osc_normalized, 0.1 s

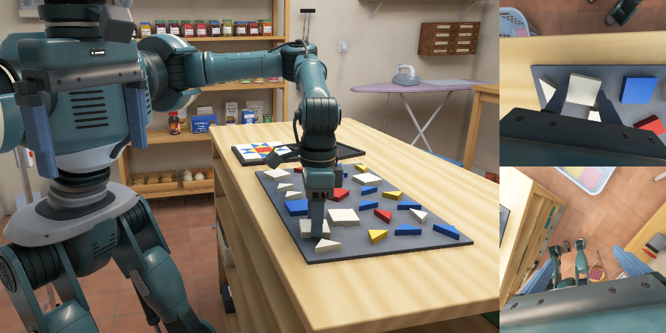R 355 -217 253, 0 0 -100, 0 -100 0, 110. L 473 146 30, 0 0 -100, -49 87 0, 52. Base. Camera 725 -475 376, -51 79 -33, 84 54 -2

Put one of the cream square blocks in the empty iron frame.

[0.000, 0.000, 0.000, 0.000, 0.000, 0.000, -1.00, -0.021, 0.065, 0.048, 0.001, 0.001, 0.069, 0.19, 0.000, 0.000, 0.000]
